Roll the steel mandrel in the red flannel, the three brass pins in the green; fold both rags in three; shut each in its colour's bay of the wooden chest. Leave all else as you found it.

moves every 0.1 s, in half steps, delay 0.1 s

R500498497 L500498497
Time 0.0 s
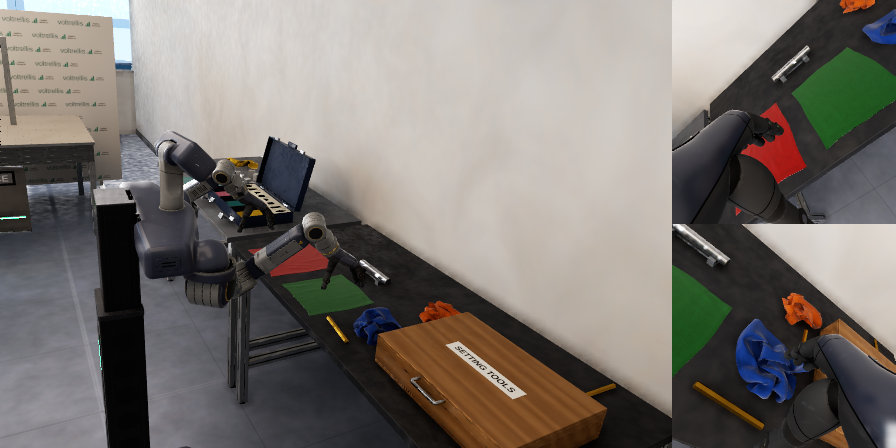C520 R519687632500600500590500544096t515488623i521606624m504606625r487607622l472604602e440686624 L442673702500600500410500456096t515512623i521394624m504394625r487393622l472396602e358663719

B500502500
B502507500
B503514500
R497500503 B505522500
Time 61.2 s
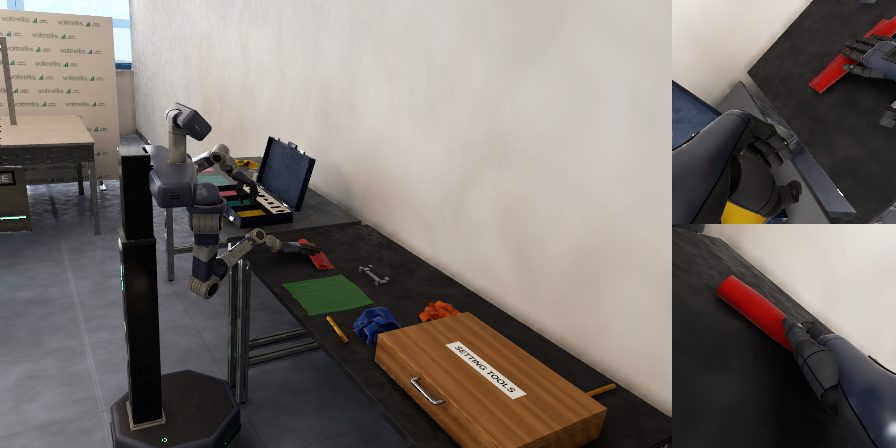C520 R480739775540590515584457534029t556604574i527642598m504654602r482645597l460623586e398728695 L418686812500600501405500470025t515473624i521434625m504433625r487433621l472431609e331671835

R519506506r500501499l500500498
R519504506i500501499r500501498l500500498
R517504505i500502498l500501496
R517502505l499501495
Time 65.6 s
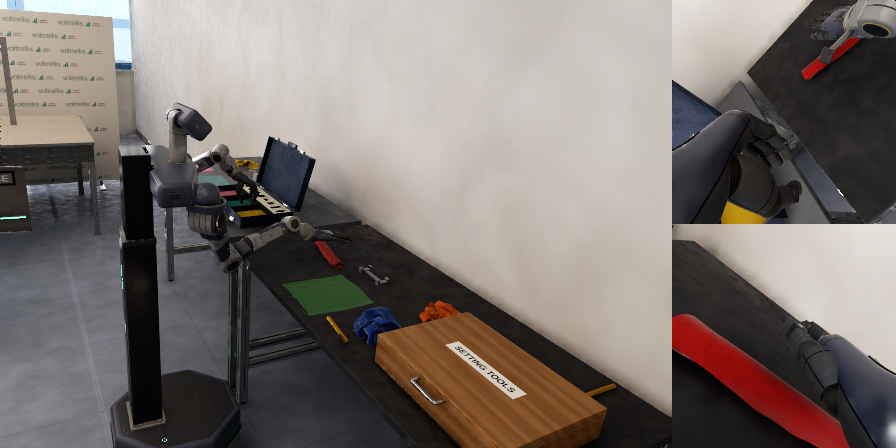C520 R510725786535593513586463536030t557604574i527643597m504654602r482645597l460623586e413713722 L418686812500600501405500470025t515473624i521434625m504433625r487433621l472431609e331671835

R468448469495498512500t500500499
R470450468495496512500t499501500
R474452466494498513500
R475454465494498513500t498501500e498478523
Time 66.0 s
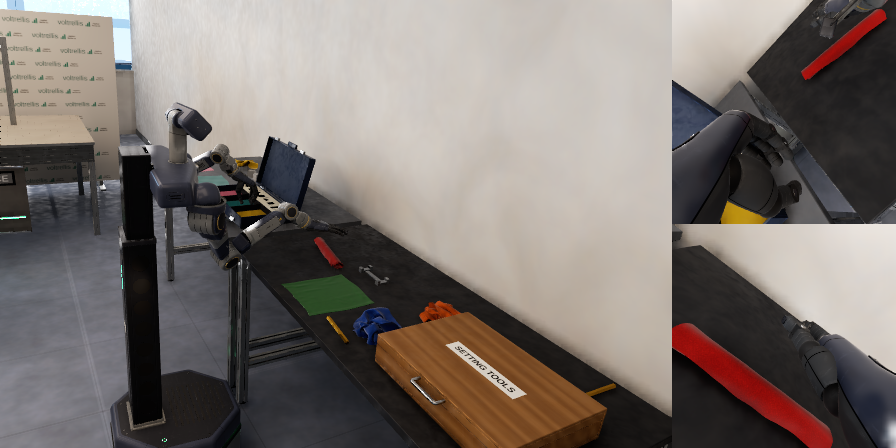C520 R503714779526596511588472539030t556604574i527643597m504654602r482645597l460623586e412710724 L418686812500600501405500470025t515473624i521434625m504433625r487433621l472431609e331671835

R476454460494498513500t501500500e498478523
R478456456494498513500t501500500e504478520
R477458453494498513500e508478518
R479460449495498512500t501499500e510478519
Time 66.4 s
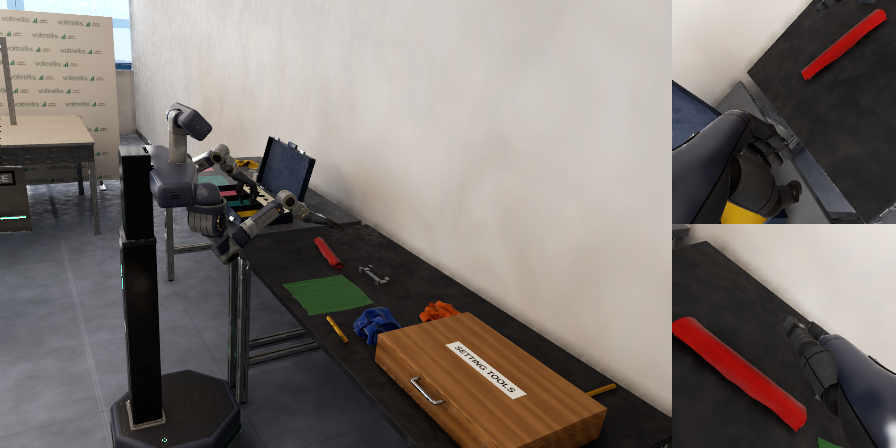C520 R498704770517598507589482541030t556604574i527643597m504654602r482645597l460623586e412706728 L418686812500600501405500470025t515473624i521434625m504433625r487433621l472431609e331671835

R480462450495498512500e511480518
R485472460496500510500t499500500
R491480471496500507500
R496490483
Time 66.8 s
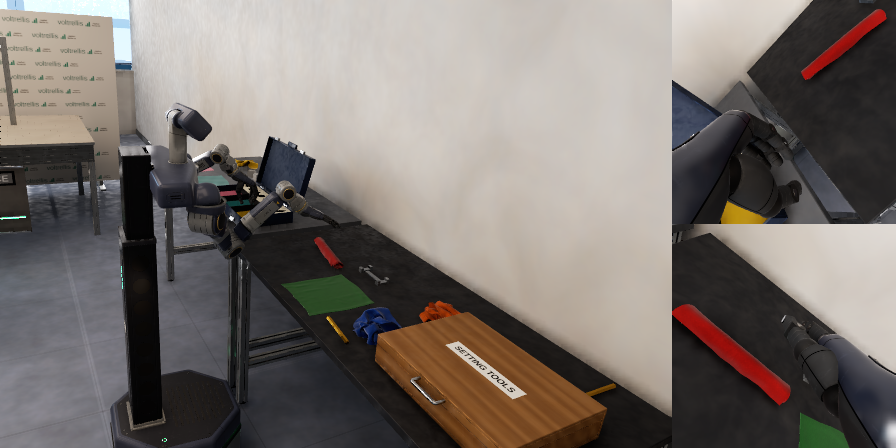C520 R494698761509600504590490543030t556603574i527643597m504654602r482645597l460623586e414702731 L418686812500600501405500470025t515473624i521434625m504433625r487433621l472431609e331671835

R498496493
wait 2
R499498499 L498496496
R499488499e500486500 L498486496e500490500
R500470497e500470500 L500470497e499472499
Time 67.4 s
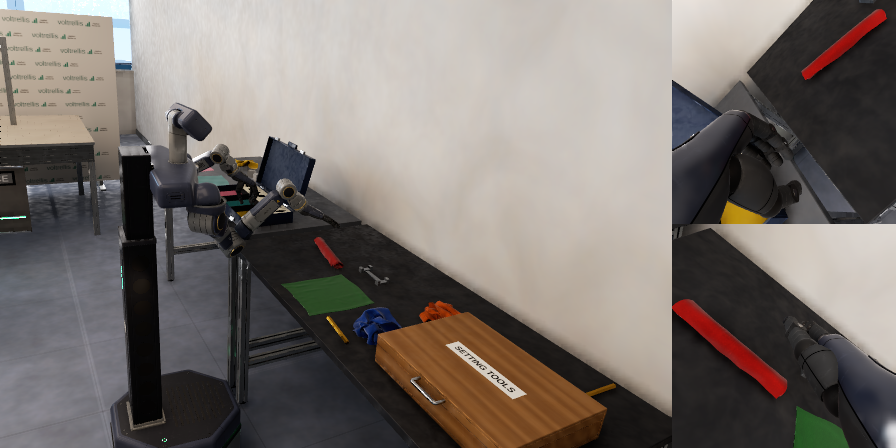C520 R493696760508600503590492543030t555604574i527643597m504654602r482645597l460623586e414701731 L418686812500600500405500470025t515473624i521434625m504433625r487433621l472431609e331670835

R500456497e501456501 L500456497e500458500
R498448496e503452503 L497448497e501454501
R498448496e503452503 L498446496e503454503
R500454497e501456501 L500454497e501456501
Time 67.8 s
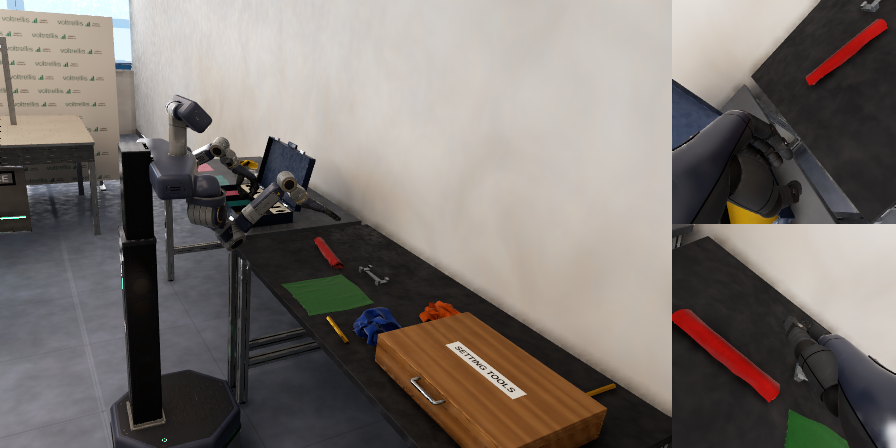C520 R493686760508600503590491543030t555604574i527643597m504654602r482645597l460623586e415691732 L418676812500600501405500470025t515473624i521434625m504433625r487433621l472431609e331660836

R499466499e497464497 L500466497e497466497
R499484499e496478496 L499482499e496482496
hold
hold
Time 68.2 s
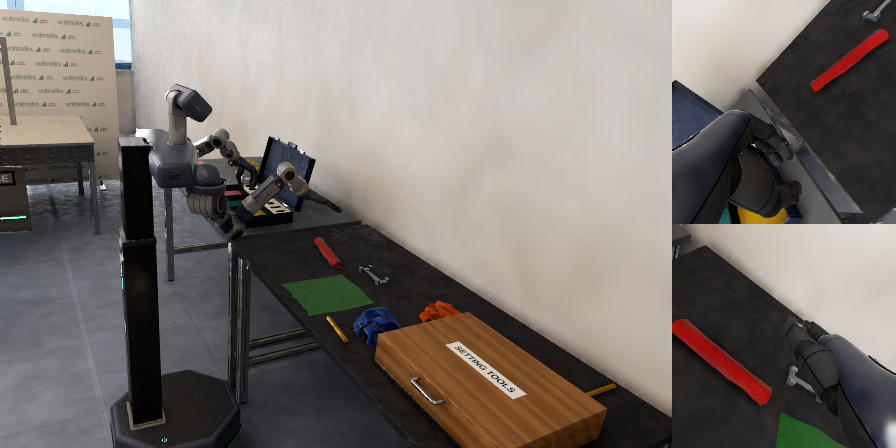C520 R493681760508600503590492543030t555604574i527643597m504654602r482645597l460623586e414686731 L418670812500600501405500470025t515473624i521434625m504433625r487433621l472431609e331655835

hold
hold
hold
B500498501
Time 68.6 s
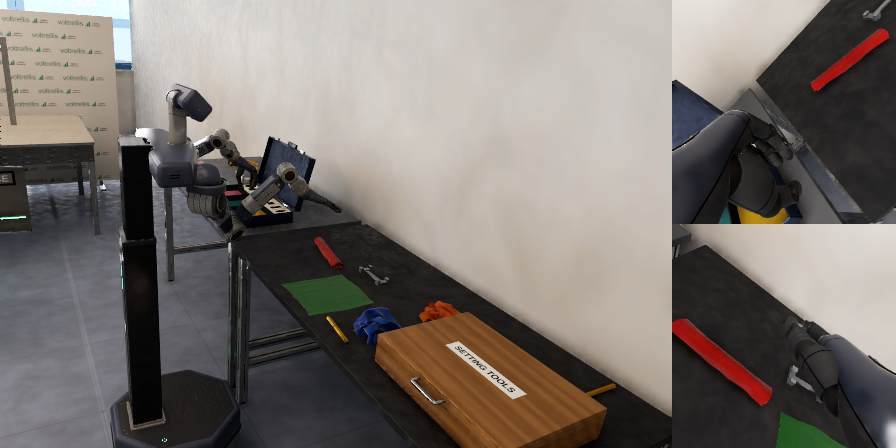C520 R493681760508600503590492543030t555604574i527643597m504654602r482645597l460623586e414686731 L418670812500600501405500470025t515473624i521434625m504433625r487433621l472431609e331655835

B499495503
R500498494 B498490505
L500498494500500500500 B497485507
L500498492 B496480510
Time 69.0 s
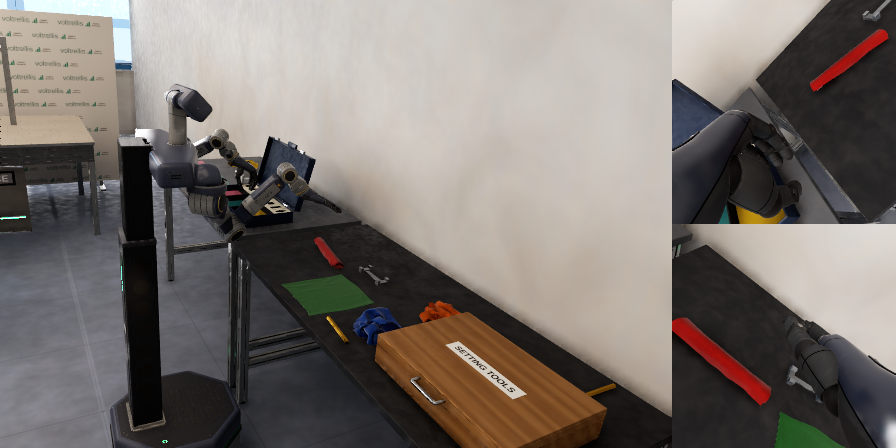C520 R494681758508600503589492544030t555604574i527643597m504654602r482645597l460623586e415686728 L418670809500600500405500469025t515473624i521434625m504433625r487433621l472431609e330655831

B495476513
B495472515
B494468516
B493463518
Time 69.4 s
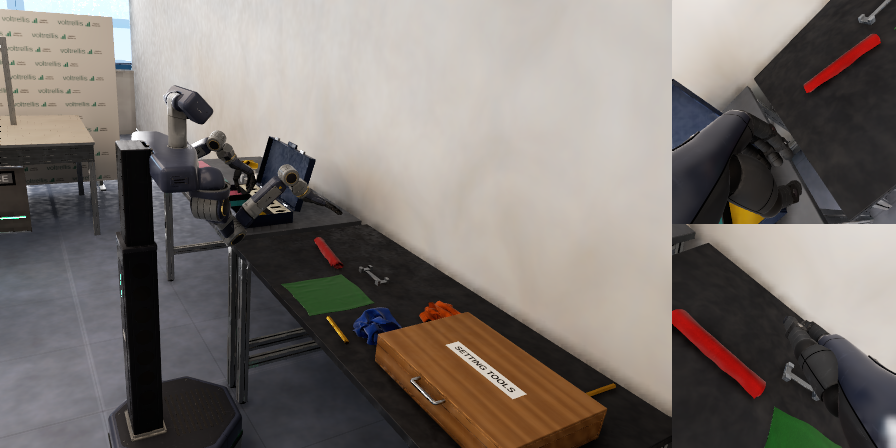C520 R495681752508600503587492548030t555604574i527643597m504654602r482645597l460623586e417686718 L416670799500600500407500464025t515473624i521434625m504433625r487433621l472431609e328655817

B493459521
B492456523
B491453524
B491449526
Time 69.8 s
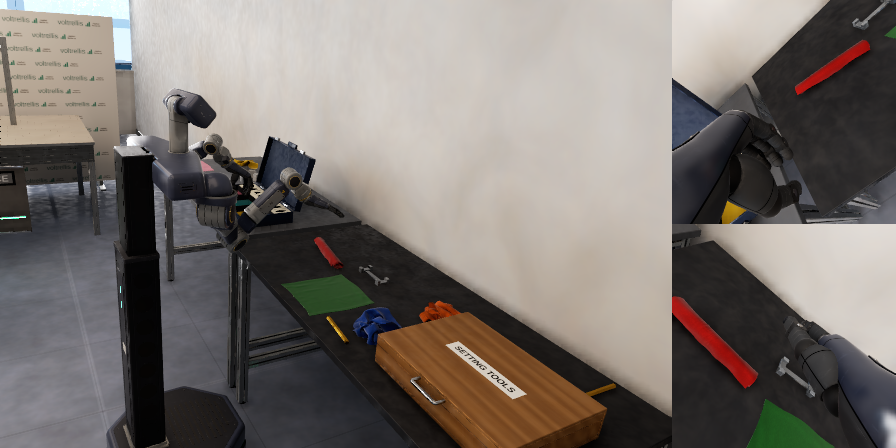C520 R497681741508600504584492554030t555604574i527643597m504654602r482645597l460623586e422686703 L416670784500600500409500458025t515473624i521434625m504433625r487433621l472431609e327655796

B491445528
B490442529
B490440531
B490438532
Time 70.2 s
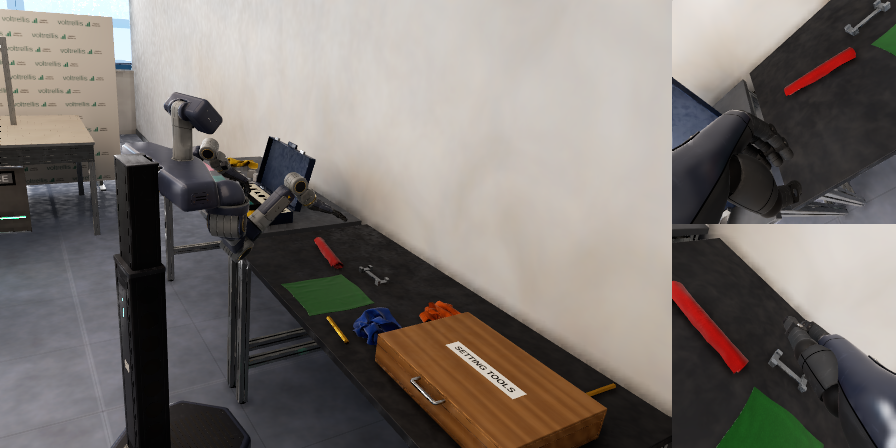C520 R501681729507600504579492561030t555604574i527643597m504654602r482645597l460623586e430686684 L416670763500600500413500450025t515473624i521434625m504433625r487433621l472431609e326655767

B489435533
B488433534
B488431535
B489430536
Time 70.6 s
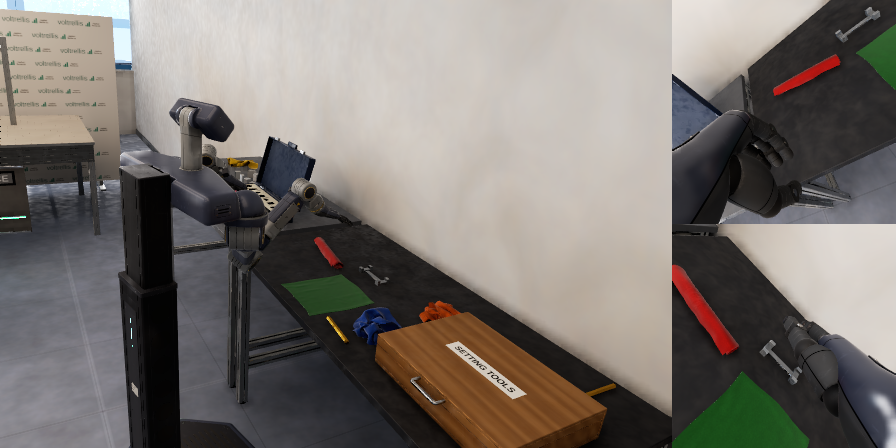C520 R507681714507600505572492569030t555604574i527643597m504654602r482645597l460623586e441686662 L419670740500600500419500441025t515473624i521434625m504433625r487433621l472431609e329655734

B489429536
B488428537
B488427537
B488427537
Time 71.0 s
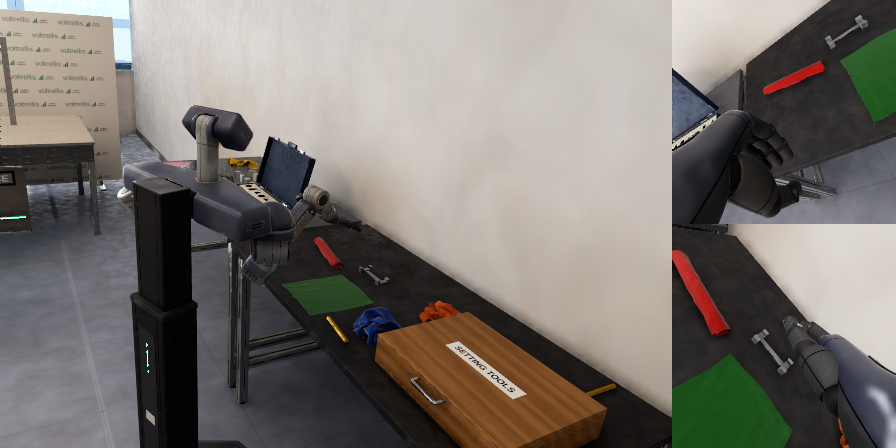C520 R516681700506600506563492577030t555604574i527643597m504654602r482645597l460623586e456686640 L425670715500600500426500432025t515473624i521434625m504433625r487433621l472431609e337655699

B488427537
B488427537
B488428537
B488429536
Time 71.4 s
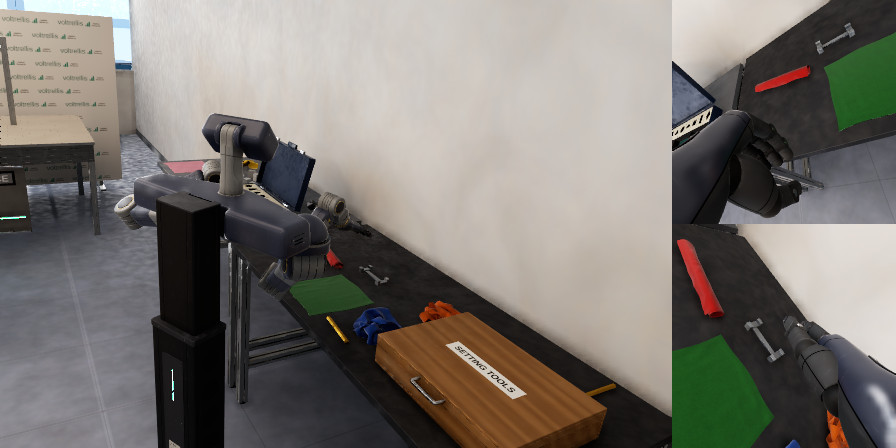C520 R526681686505600507554492584030t555604574i527643597m504654602r482645597l460623586e473686620 L434670691500600500435500424025t515473624i521434625m504433625r487433621l472431609e348655665

B488431536
B489432535
B489433534
B489435533
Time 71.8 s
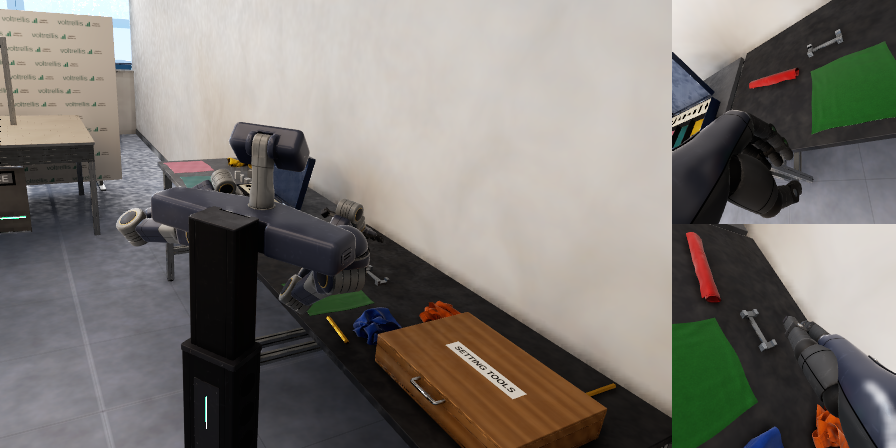C520 R536681674505600507545492589030t555604574i527643597m504654602r482645597l460623586e492686603 L445670669500600500443500418025t515473624i521434625m504433625r487433621l472431609e362656634

B489438532
B490441530
B490444529
B491446527
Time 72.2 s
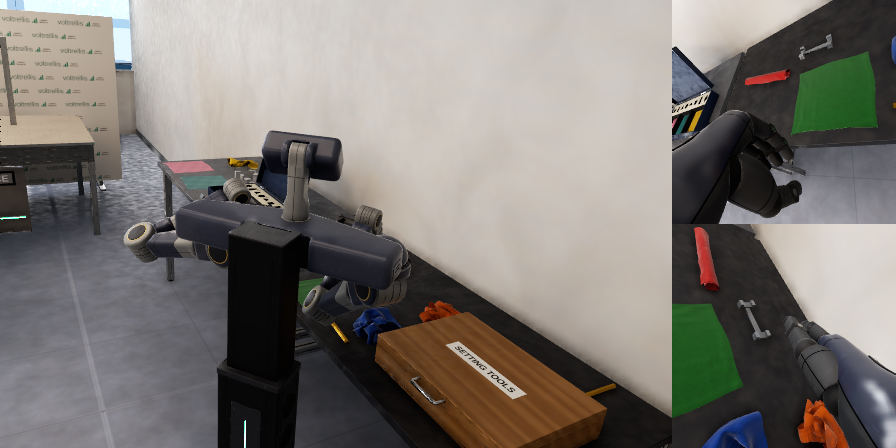C520 R547681664504600508536492593030t555604574i527643597m504654602r482645597l460623586e509686589 L456670651500600500451500413025t515473624i521434625m504433625r487433621l472431609e377656608

B491449526
B492453524
B492457522
B493461520
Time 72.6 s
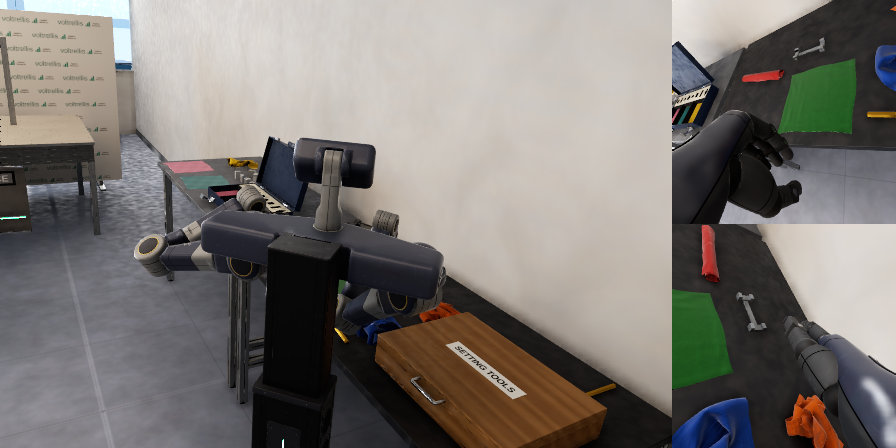C520 R556681658503600508529492595030t555604574i527643597m504654602r482645597l460623586e524686580 L467670637500600500458500409025t515473624i521434625m504433625r487433621l472431609e391656589

B494465518
B494469516
B495473514
B496477512
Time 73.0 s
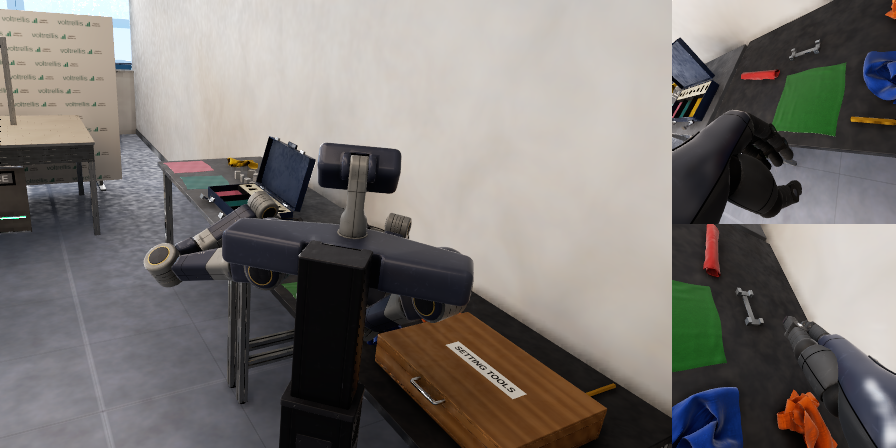C520 R562681654503600508524492597030t555604574i527643597m504654602r482645597l460623586e534686575 L474670629500600500463500407025t515473624i521434625m504433625r487433621l472431609e401656576

B496481509
B497486507
B498491505
hold
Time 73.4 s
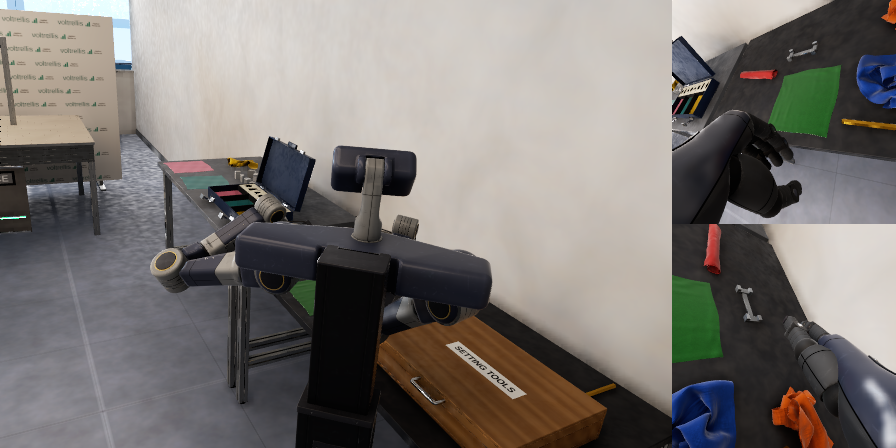C520 R565681652503600508522492597030t555604574i527643597m504654602r482645597l460623586e539686572 L478670625500600500465500406025t515473624i521434625m504433625r487433621l472431609e406656571

hold
hold
Rt505497502i500498503m500499501
Rt520479513i498489511m500494506r501497503
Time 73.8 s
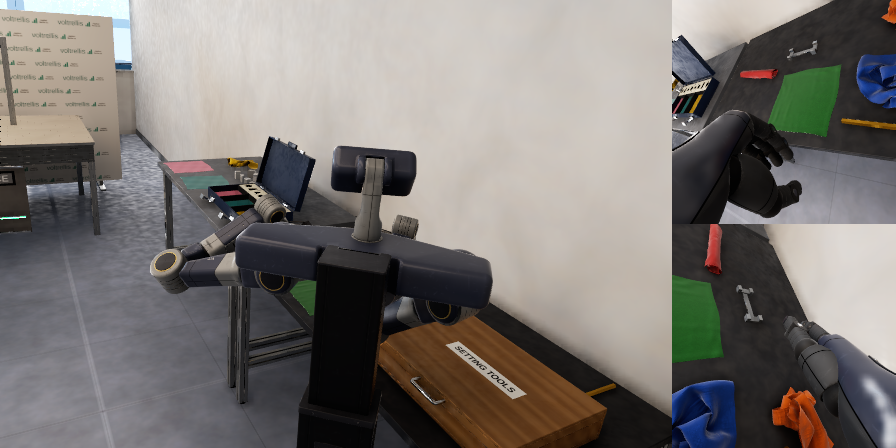C520 R565681652503600508522492597030t556604574i527643597m504654602r482645597l460623586e539686572 L477670625500600500465500406025t515473624i521434625m504433625r487433621l472431609e406656571

Rt521450532i496478520m500479516r502490510l502497504
Rt497422545i495469522m500464520r504477519l506491510
Rt453408539i497478514m500464516r504470520l510484515
Rt442428521i498482509m499476508r503478513l508488511
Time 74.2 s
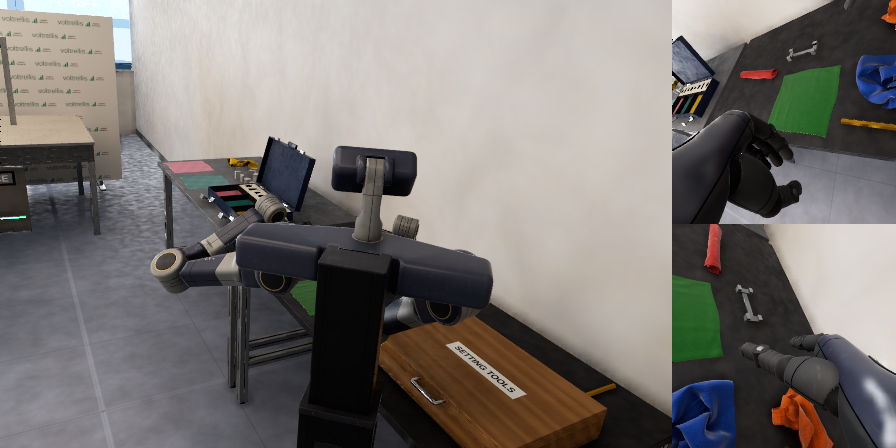C520 R565681652503600508522492597070t562531620i522612622m504620623r486624615l466615595e539686572 L478670625500600500465500406025t515473624i521434625m504433625r487433621l472431609e406655571

Rt459460505m500487503r502485507l505494505
Rt484482497r501492503l503495503
Rt491498499i500499500m500496500r501493501l502497502
R512498492500498500500t494509500i500491501m500489500r500488500l502491505
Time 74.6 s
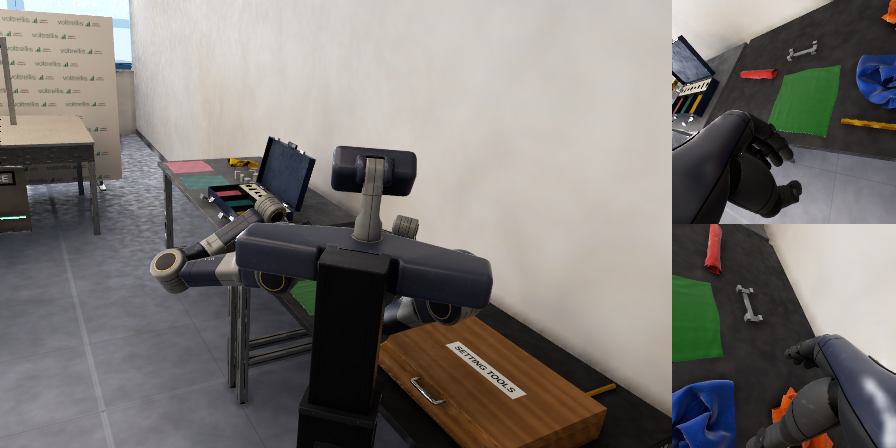C520 R565681652503600508522492597096t520490624i521605624m504607626r487608622l472605602e539686572 L478670625500600500465500406025t515473624i521434625m504433625r487433621l472431609e406655571

R526500483500496500500t495514501i500488501m500487500r500487500l501491505
R547502472499494501500t498512500i500489500m500488500r500488500
R564502461499490501500t499510500i500490500m500488500r500488500l500494503
R575502455497490500500t500510500i500489500m500488500r500488500l500490503
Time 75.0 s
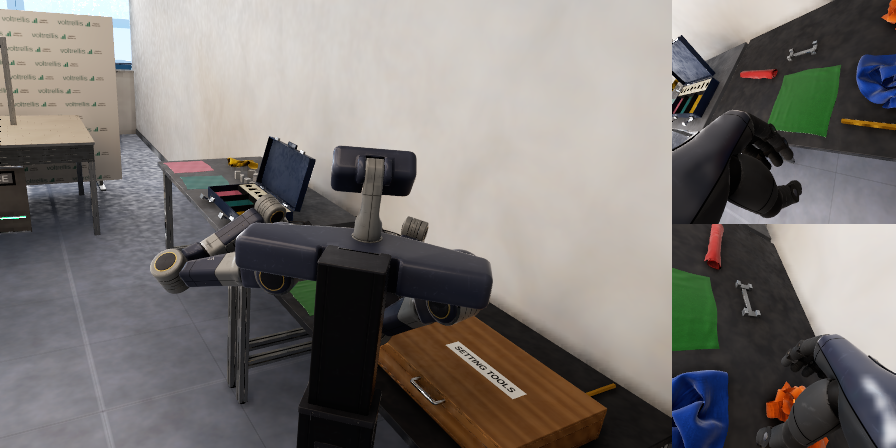C520 R574681647502600508517492598072t515505625i521591625m504592625r488592622l472596607e542687573 L478670625500600500465500406025t515473624i521434625m504433625r487433621l472431609e406655571

R578504454497490500500t500512500i500488500m500488500r500488500l500489503
R577504456497488500500t500511500i500489500m500488500r500488500l500489501e528498522
R574506456496488502500t500509500i500488500m500488500r500488500l500488500
R574506456496488502500t500509500i500488500m500488500r500488500l500489500
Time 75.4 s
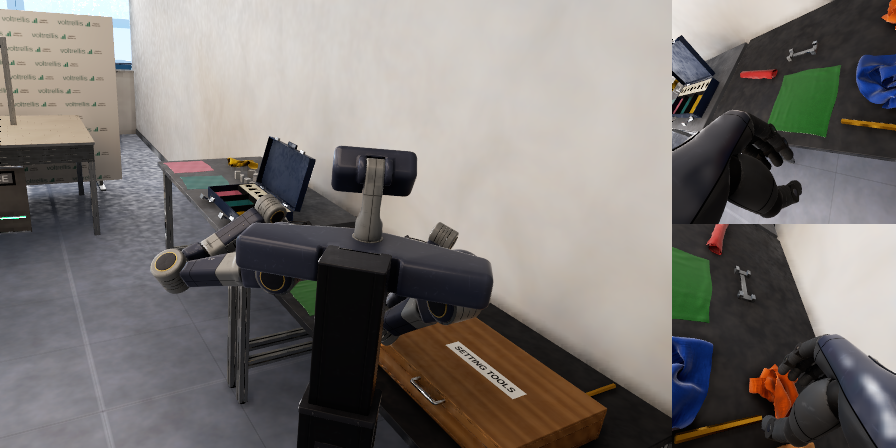C520 R591682637501600505508495600044t515518625i521577626m504577626r488577622l472581609e549688578 L478670625500600500465500406025t515473624i521434625m504433625r487433621l472431609e406656571

R575506455497488500500t500508500i500494500m500494500r500495500l500490500
R575506455497490500500t500503500i500496500m500495500r500496500l500495500
R575506455497490500500i500498500m500499500l500497500
R577506456497490500500t500504498i500495499m500497499e543478533
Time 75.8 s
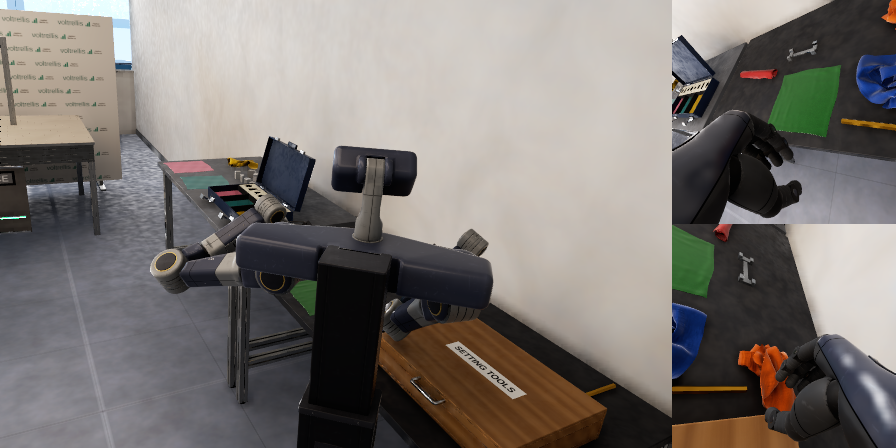C520 R607684627501600503500497600031t515524625i521569626m504569626r488570622l472572609e560687584 L478670625500600500465500406025t515473624i521434625m504433625r487433621l472431609e406656571

R577506456497490500500t500502500i500499500m500499500l500499500e516440549
R574508456497488500500t500501500e506410559
R571510456497488500500e519406557
R572508455496488499500e540414549
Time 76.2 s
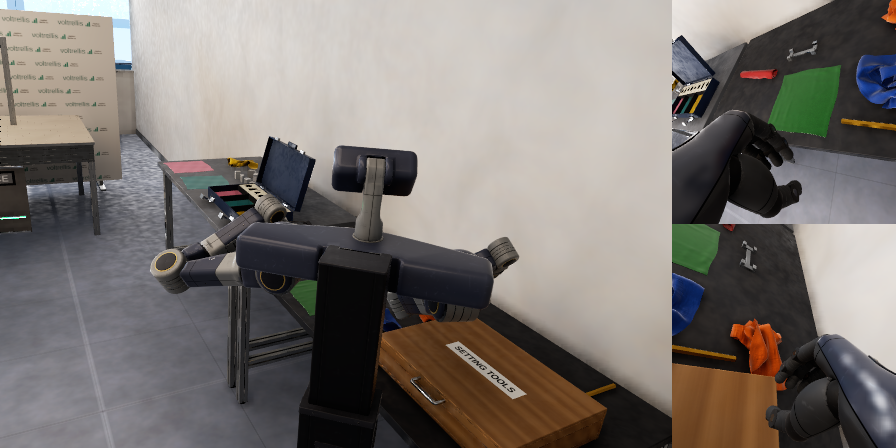C520 R623686618500600502491498600028t515525624i521568626m504568626r488569622l472571609e564671595 L478670625500600500465500406025t515473624i521434625m504433625r487433621l472431609e406656571

R575508455497488497500e559426536
R577508456499488499500e567436527
R577510453500488497500e579446517
R578510452500488497500e583452509
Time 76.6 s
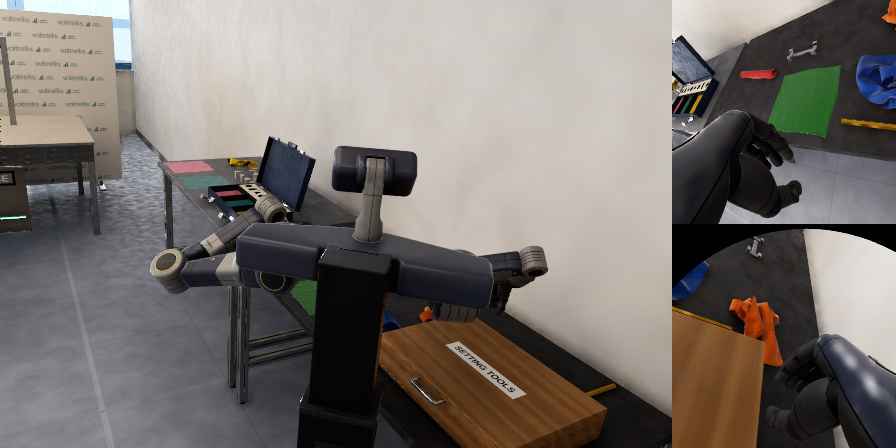C520 R640688608500600501482499598028t515525624i521568626m504568626r488569622l472571609e579656602 L478670625500600500465500406025t515473624i521434625m504433625r487433621l472431609e406656571

R578508452500488497500e588458501
R578508454500488497500e587470492
R578510454500488497500e588466485
R578514452501488499500e584454481
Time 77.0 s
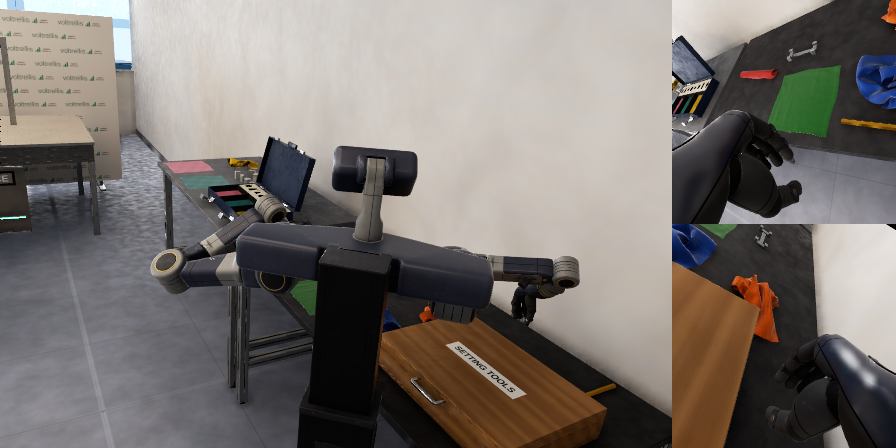C520 R657690598501600501473500596028t515525624i521568626m504568626r488569622l472571609e599647600 L478670625500600500465500406025t515473624i521434625m504433625r487433621l472431609e406656570

R575514452503488497500e585444474
R574514453501488496500e577446467
R571514456500488497500e577452459
R570516458500488497500e575460452
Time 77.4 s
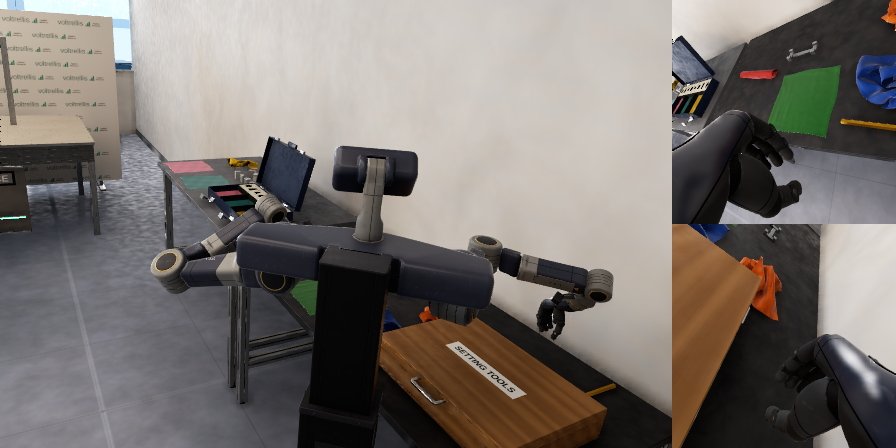C520 R674694589503600502464499593028t515525624i521568626m504568626r488569622l472571609e618636592 L478670625500600500465500406025t515473624i521434625m504433625r487433621l472431609e406656570

R567518458500488497500e571476448
R563520460500490497500
R560522463501490499500
R555530466501492499500
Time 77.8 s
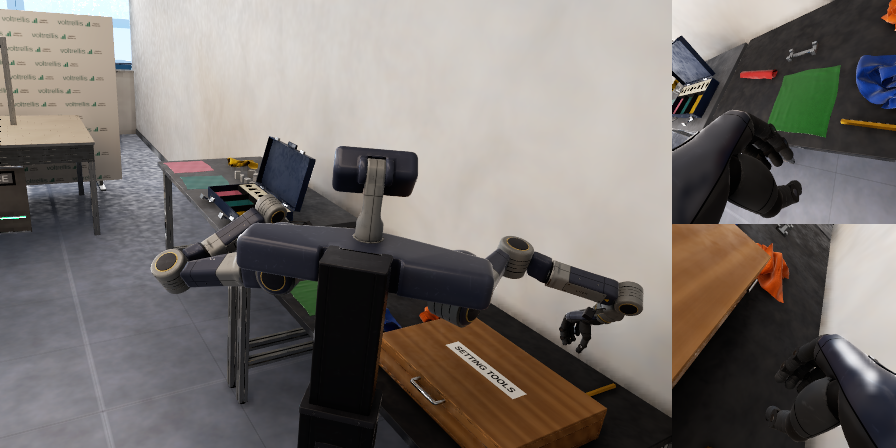C520 R689699580504600502456500590028t515525624i521568626m504568626r488569622l472571609e633635581 L478670625500600500465500406025t515473624i521434625m504433625r487433621l472431609e406656571

R552542466
R549556469
R545566470e539540441
R535562475e534532444
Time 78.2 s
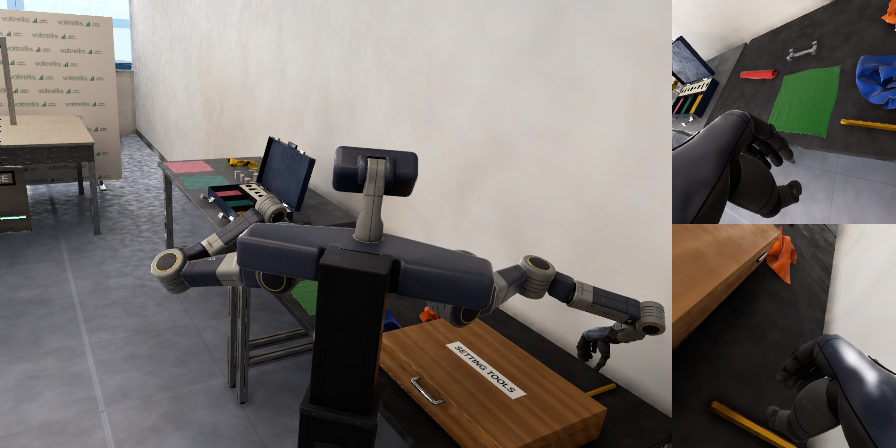C520 R700711573504600502455500589028t515525624i521568626m504568626r488569622l472571609e643644568 L478670625500600500465500406025t515473624i521434625m504433625r487433621l472431609e406656571

R527548481
R515528489
R504510496
R499500499
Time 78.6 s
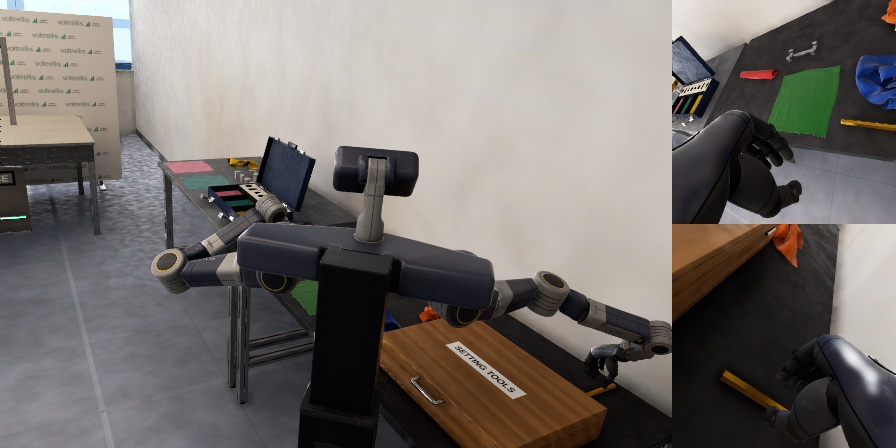C520 R704718571504600502455500589028t515525624i521568626m504568626r488569622l472571609e646648561 L478670625500600500465500406025t515473624i521434625m504433625r487433621l472431609e406656571

hold
hold
hold
R503510503
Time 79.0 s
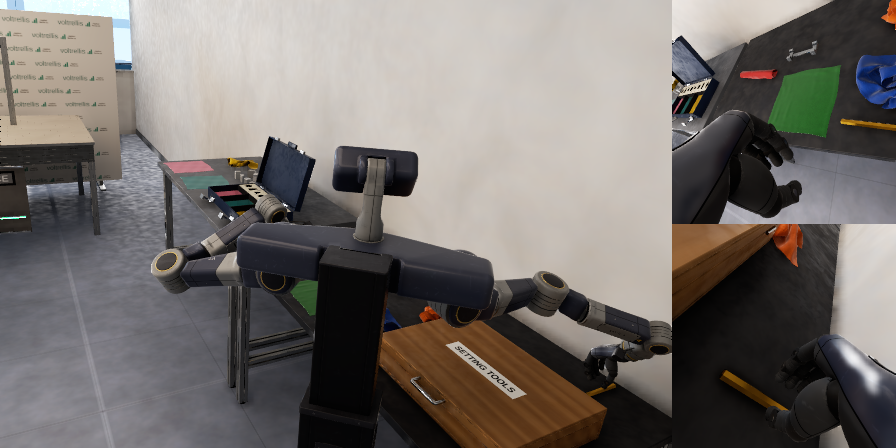C520 R704718571504600502455500589028t515525624i521568626m504568626r488569622l472571609e646648561 L478670625500600500465500406025t515473624i521434625m504433625r487433621l472431609e406656571

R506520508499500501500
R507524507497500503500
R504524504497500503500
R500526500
